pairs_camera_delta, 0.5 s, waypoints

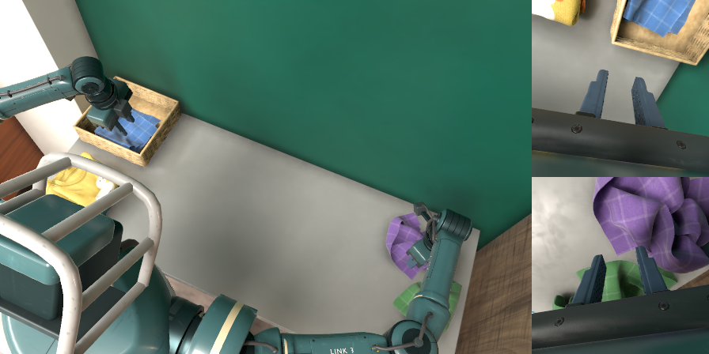R 387 208 1108, -5 49 87, 84 -46 30, 37. L -353 -131 1095, 7 38 92, 35 -87 33, 30. Base. Camera 1911, 5 -48 -88

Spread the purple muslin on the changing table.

R: position x=+7 y=+37 z=+57 rotation rx=+0.7 ry=-6.8 rz=-12.6 grip=-4 | L: position x=+0 y=+0 z=+0 | base forward=+0 left=+0 turn_left=+0.0
